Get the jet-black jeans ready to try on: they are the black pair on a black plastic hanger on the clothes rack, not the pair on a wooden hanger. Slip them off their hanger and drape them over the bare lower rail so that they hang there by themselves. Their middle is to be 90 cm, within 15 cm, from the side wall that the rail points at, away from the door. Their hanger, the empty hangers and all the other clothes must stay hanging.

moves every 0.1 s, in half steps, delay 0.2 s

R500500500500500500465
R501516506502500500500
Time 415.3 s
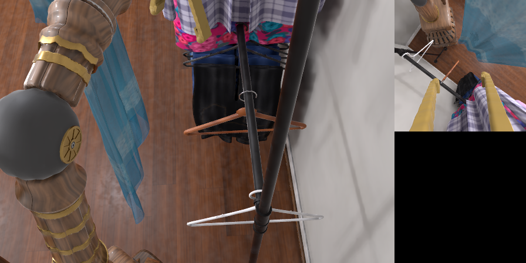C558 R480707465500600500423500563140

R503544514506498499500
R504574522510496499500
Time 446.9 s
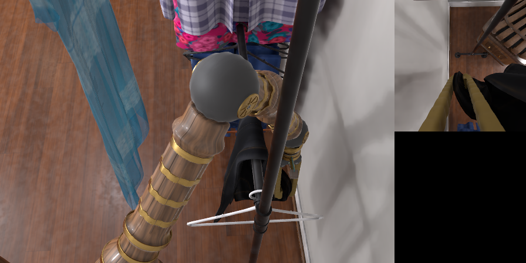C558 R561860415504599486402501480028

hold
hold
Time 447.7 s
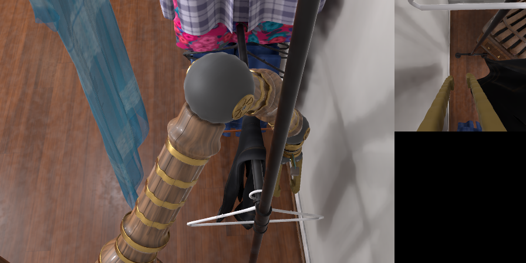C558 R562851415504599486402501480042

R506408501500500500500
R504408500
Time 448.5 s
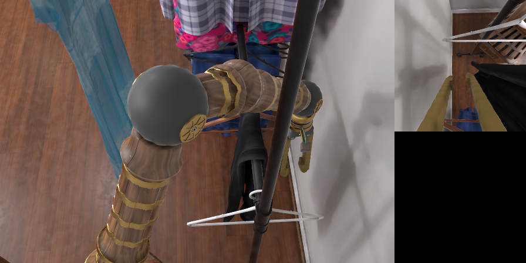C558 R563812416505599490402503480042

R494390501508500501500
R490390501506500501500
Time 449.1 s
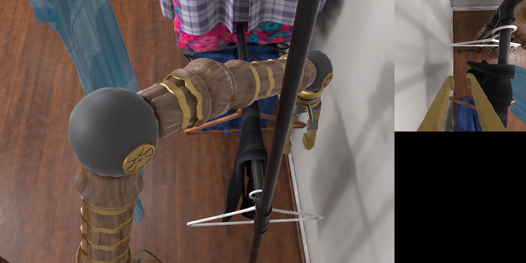C558 R559774416505600499402505479042

R466396497500500496500
R466400497500498496500
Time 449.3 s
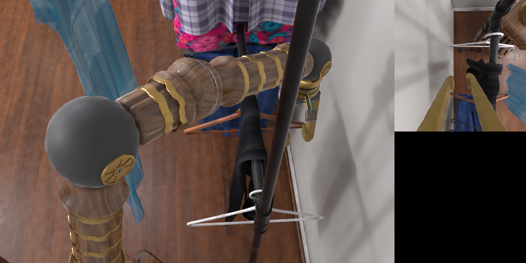C558 R557762416506600500402506479042

R472414497500500496500
R478434498500500498500
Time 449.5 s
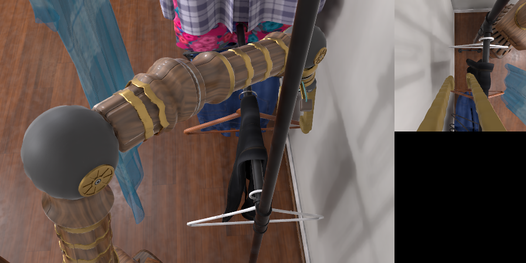C558 R553751415508600500403508479042

R486462501
hold
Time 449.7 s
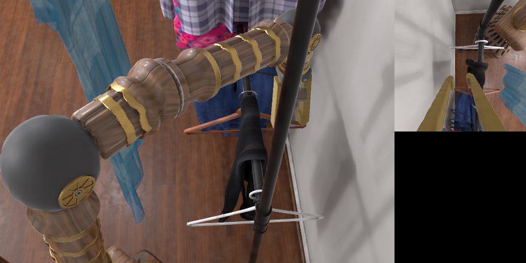C558 R551744415510600501403510479042

R500498500500500500500
hold
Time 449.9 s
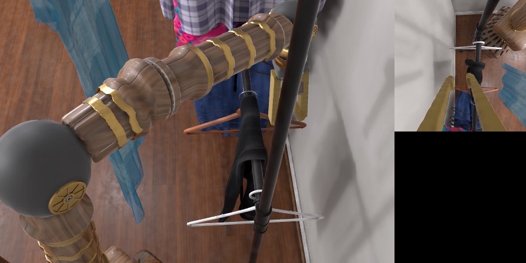C558 R549739415510600501403510479042

hold
hold
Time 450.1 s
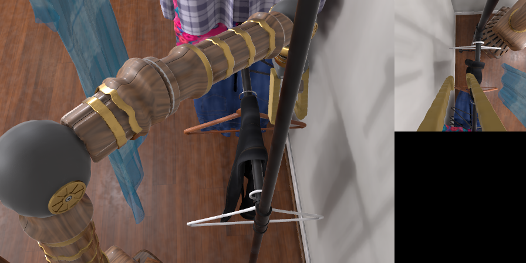C558 R549739415510599501403510479042

hold
hold
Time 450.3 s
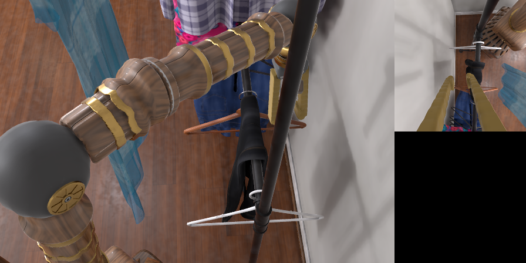C558 R549739415510599501403510479042

hold
hold
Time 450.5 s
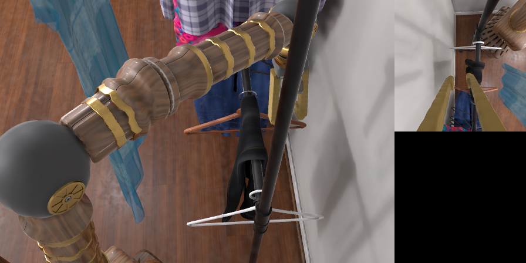C558 R549739415510600501403510479042

hold
hold
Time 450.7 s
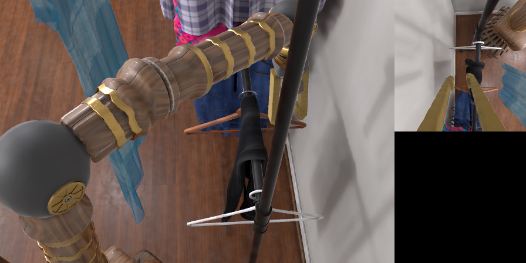C558 R549739415510600501403510479042

hold
hold
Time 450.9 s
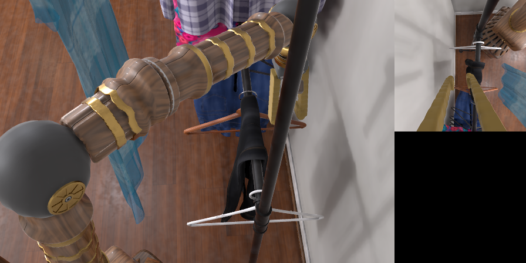C558 R549739415510600501403510479042

hold
hold
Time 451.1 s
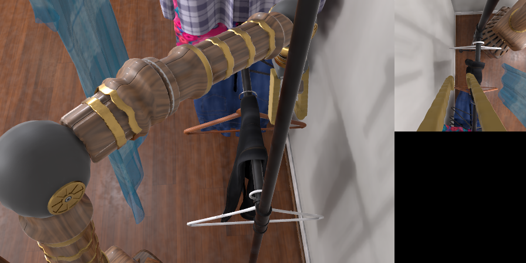C558 R549739415510600501403510479042

hold
hold
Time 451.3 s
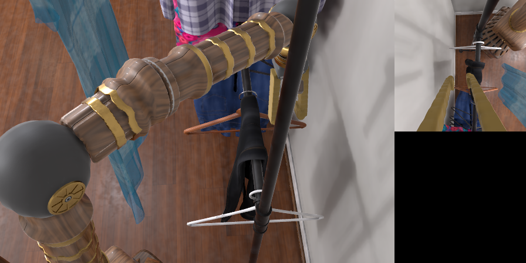C558 R549739415510600501403510479042

hold
hold
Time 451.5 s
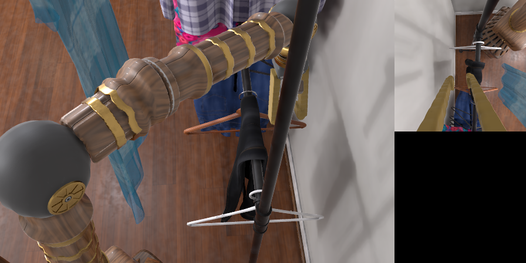C558 R549739415510600501403510479042

done
